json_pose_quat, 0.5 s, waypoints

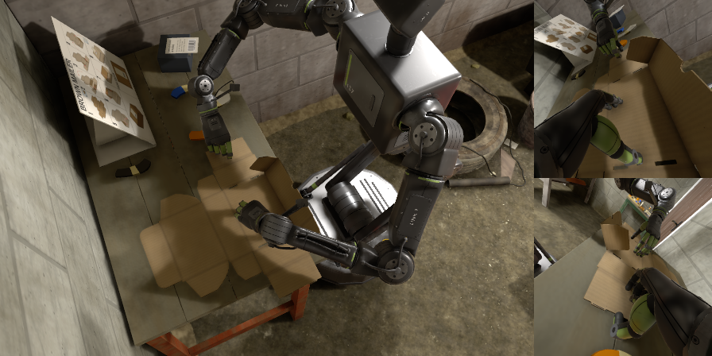R 443 -180 805, 1 16 -99, 5 99 16, 29, tips 17 16 107, 16 77 107, 6 44 75, -10 40 66, -22 39 60. L 445 99 816, -6 -5 -100, -26 96 -4, 96, tips 17 11 122, 21 -105 125, 4 -106 125, -12 -107 121, -28 -103 103. Base. Camera 613 589 1995, -18 -45 -87, -91 41 -2
{"right": {"position": [0.443, -0.180, 0.805], "rotation": [0.002, 0.023, 0.997, 0.079], "gripper": 0.029, "thumb": [0.017, 0.016, 0.107], "index": [0.016, 0.077, 0.107], "middle": [0.006, 0.044, 0.075], "ring": [-0.010, 0.040, 0.066], "little": [-0.022, 0.039, 0.060]}, "left": {"position": [0.445, 0.099, 0.816], "rotation": [0.032, 0.133, -0.990, 0.023], "gripper": 0.096, "thumb": [0.017, 0.011, 0.122], "index": [0.021, -0.105, 0.125], "middle": [0.004, -0.106, 0.125], "ring": [-0.012, -0.107, 0.121], "little": [-0.028, -0.103, 0.103]}, "base": [0.000, 0.000, 0.000]}

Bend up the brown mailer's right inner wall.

{"right": {"position": [0.443, -0.163, 0.844], "rotation": [0.004, 0.017, 0.980, 0.196], "gripper": 0.025, "thumb": [0.015, 0.021, 0.105], "middle": [0.006, 0.044, 0.074], "little": [-0.021, 0.039, 0.060]}, "left": {"position": [0.440, 0.099, 0.800], "rotation": [0.046, 0.131, -0.990, 0.011], "thumb": [0.019, 0.008, 0.123], "index": [0.021, -0.105, 0.124], "middle": [0.005, -0.110, 0.126], "little": [-0.028, -0.104, 0.102]}}
